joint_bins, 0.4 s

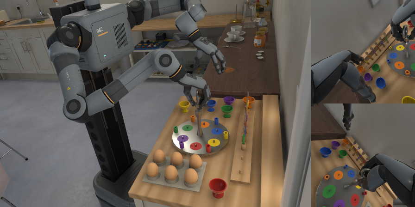R joints 31 34 -34 115 37 -78 19, 571 -65 167, 1 0 -100, 82 57 1, 12, tips 17 32 123, 25 60 124, 6 62 125, -13 56 121. L joints 63 74 -58 119 -122 72 -116, 521 138 211, 0 0 -100, -100 0 0, 96, tips 17 13 122, 29 -106 123, 6 -107 125, -18 -107 121. Torso joints 681. Base. Camera 971 -782 655, -56 66 -50, 81 57 -14

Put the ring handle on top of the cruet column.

126 127 126 126 126 131 127 1 127 126 128 128 128 128 128 128 128 128 128 128 128 128 128 128 128 128 128 255 128 128 128 128 128 128 128 128 128 128 128 128 128 128 128 128
